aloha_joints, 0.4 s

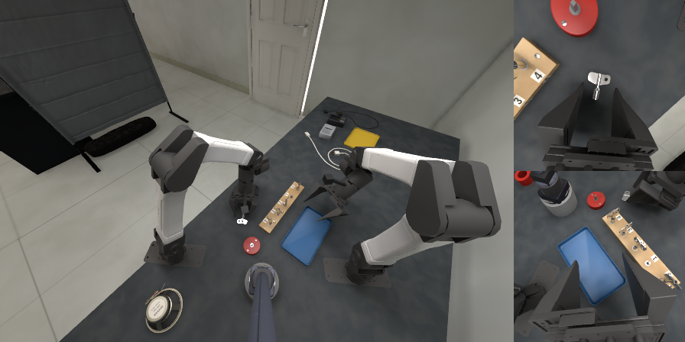R joints 4 -1 126 76 51 55, 211 -153 116, -32 61 -72, 86 51 5, 75. L joints 42 23 106 67 80 39, 212 90 22, -32 5 -95, 3 100 5, 52. Camera -83 7 641, 64 6 -76, 9 -100 0
[0.725, 0.402, 1.851, 1.169, 1.399, 0.680, 0.69, 0.073, -0.019, 2.201, 1.325, 0.883, 0.955, 1.00]

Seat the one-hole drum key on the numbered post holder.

[0.840, 0.163, 2.054, 0.974, 1.572, 0.807, 0.69, 0.073, -0.019, 2.201, 1.325, 0.883, 0.955, 1.00]
